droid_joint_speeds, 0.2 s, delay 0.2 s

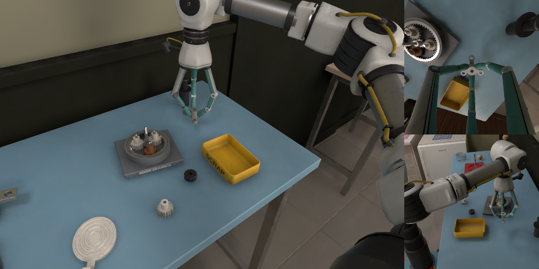R joints 112 37 -100 73 -76 96 -58, 618 -177 79, 0 0 -100, 7 -100 0, 18, tips 0 -15 198, 14 8 198, -14 9 199. Torso joints 330. Camera 56 133 521, 66 -40 -63, -49 -87 4

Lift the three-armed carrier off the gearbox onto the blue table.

[-0.05, 0.02, -0.07, 0.07, -0.05, -0.13, 0.12, 0.98, 0.000, 0.000, 0.000, 0.000, 0.000, 0.000, 0.000, 0.000, 0.000, -0.004]
